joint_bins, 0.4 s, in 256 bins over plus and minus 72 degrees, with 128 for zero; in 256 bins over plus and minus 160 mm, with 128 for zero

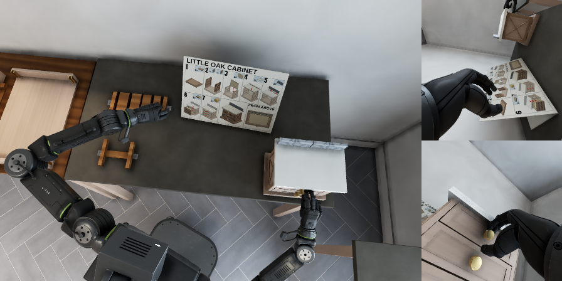R joints 0 20 27 105 118 -40 -76, 526 -344 1039, 88 42 -24, 25 3 97, 32, tips 12 19 105, 21 62 106, 6 65 107, -8 34 55, -18 33 50. L joints 118 85 -112 124 85 -25 -30, 517 271 1121, 71 0 -71, -36 86 -36, 28, tips 13 -19 104, 20 -59 105, 5 -60 106, -8 -34 55, -18 -33 50. Torso joints 721. Base. Camera 212 -110 2087, 29 16 -94, 50 -87 1

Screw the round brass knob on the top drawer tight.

123 128 125 141 122 137 137 87 128 128 128 128 127 128 128 128 127 128 128 128 128 128 128 128 129 128 129 129 128 127 88 128 128 128 128 128 128 128 128 128 128 128 128 128 128 128 128 128 128 128
